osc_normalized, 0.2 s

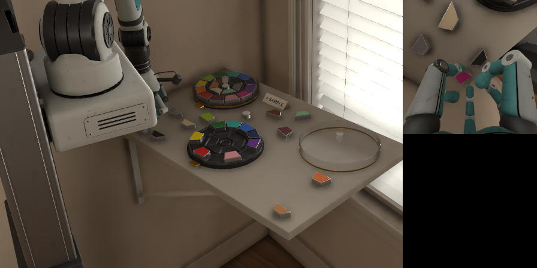R 260 383 56, 0 -1 -100, -99 -13 0, 43, tips 0 -29 146, 26 -9 108, 17 23 147, -18 25 147, -25 -9 108. Base. Camera -103 -1139 956, 27 80 -53, 93 -37 -8

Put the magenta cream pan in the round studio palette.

[-0.052, 0.115, -0.049, 0.002, 0.001, 0.119, 0.46, 0.000, 0.000, 0.000, 0.000, 0.000, 0.000, 0.000, 0.000, 0.000, 0.000, 0.000, 0.000, 0.000, 0.000, 0.000, 0.000, 0.000, 0.000]
